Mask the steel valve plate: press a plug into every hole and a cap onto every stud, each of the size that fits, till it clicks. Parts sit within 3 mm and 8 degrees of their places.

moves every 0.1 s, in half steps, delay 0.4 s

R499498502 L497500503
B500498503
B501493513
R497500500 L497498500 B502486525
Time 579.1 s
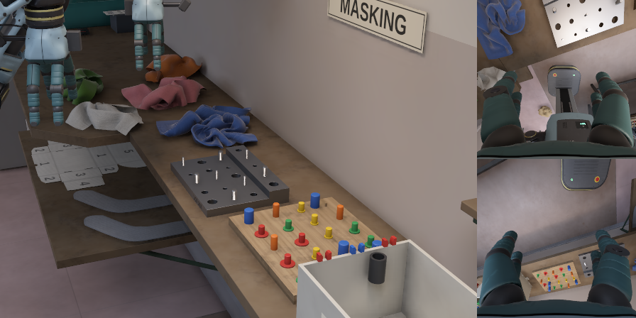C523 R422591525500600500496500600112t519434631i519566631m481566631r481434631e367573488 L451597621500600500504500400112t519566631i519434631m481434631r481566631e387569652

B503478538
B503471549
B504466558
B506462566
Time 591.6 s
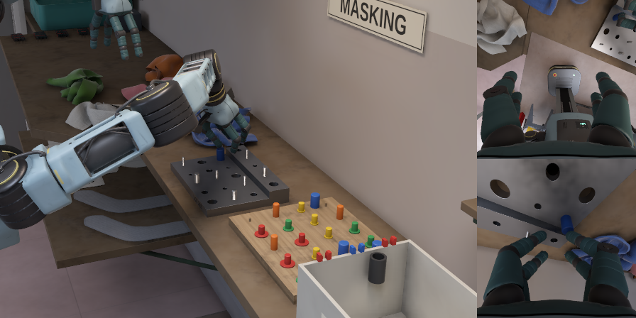C523 R494647624526590536422498562027t519478631i519521629m481522631r481478631e468597529 L429597640500600500567500425112t519566631i519434631m481434631r481566631e360569624

R517478443500506494500t500511496i500483495m500484494r500517494
R519476405501510496500t500518493i500473489m500474489r500526488
R521480378501512496500t500497501i500501501m500503501r500496501
R523490367500512497500
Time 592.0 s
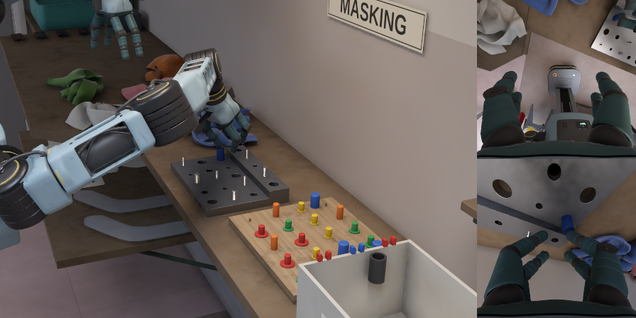C523 R495647624526590535422498562025t519481631i519522630m481520631r481480631e468597529 L429597641500600500567500425112t519566631i519434631m481434631r481566631e360569624

R526496363500514497500
R529500363501514498500m500507502
R527500362501514498500i500503501m500503501e494524378
R527500362501514498500
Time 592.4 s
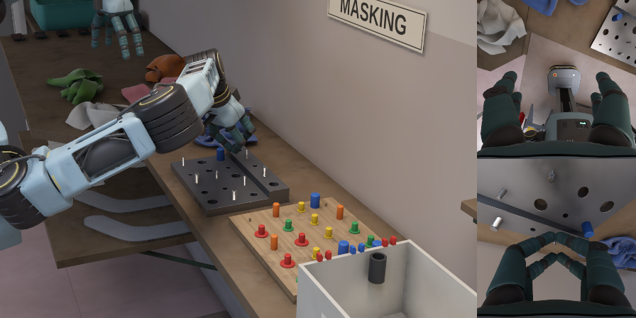C523 R499644609530589534425500566004t519488629i519508627m481509628r481491628e470595517 L429596640500600500567500425112t519566631i519434631m481434631r481566631e360569624

R527500362500514500500
R527500362498514499500
R527500362498514499500
R527498362500514497500
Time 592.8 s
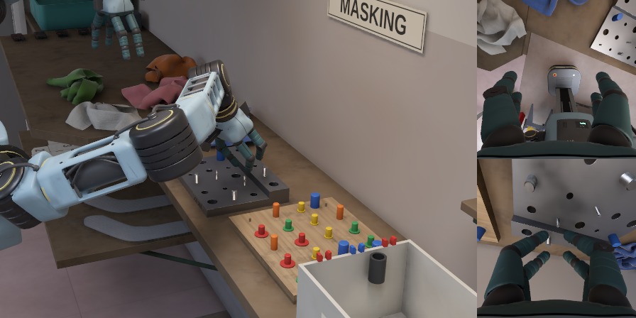C523 R504644587534588533430500572021t519481631i519518631m481518631r481481631e471598496 L430597640500600500567500425112t519566631i519434631m481434631r481566631e360569624

R527498362501514498500
R526500363501514498500
R527500365498516499500
R528500368498516499500
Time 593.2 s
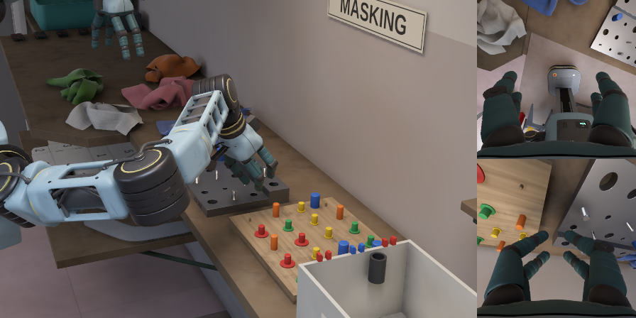C523 R510644561537588531437500577022t519481631i519519631m481519631r481481631e466609473 L430597640500600500567500425112t519566631i519434631m481434631r481566631e360569624

R525502376498514499500
R518506397500510497500e461562466
R512510425498508499500e472548478
R507510456e484530488
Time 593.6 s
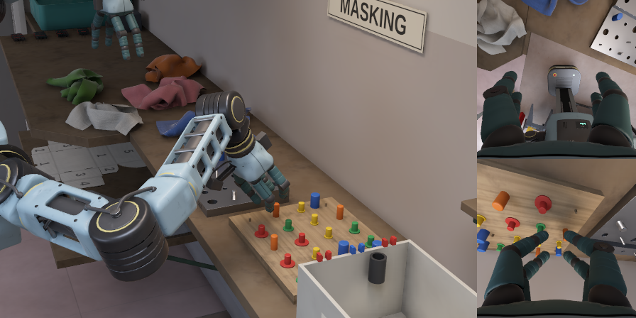C523 R515644539540587528443500582022t519481631i519519631m481519631r481481631e458623460 L430597640500600500567500425112t519566631i519434631m481434631r481566631e360569624

Re496516499
R501504493
R498500499
hold
